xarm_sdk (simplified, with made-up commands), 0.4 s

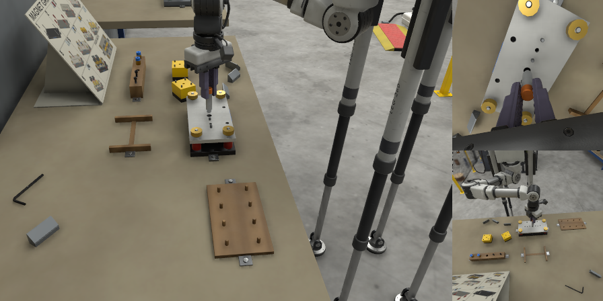R 618 130 118, 0 0 -100, 80 61 0, 15. Base. Camera 688 1062 608, -10 -81 -58, -99 11 2
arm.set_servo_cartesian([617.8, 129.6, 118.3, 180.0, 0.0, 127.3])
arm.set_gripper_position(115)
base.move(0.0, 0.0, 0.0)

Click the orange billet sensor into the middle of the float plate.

arm.set_servo_cartesian([617.1, 129.1, 107.4, 179.9, 0.0, 127.3])
arm.set_gripper_position(1)
base.move(-0.2, -0.2, 0.0)
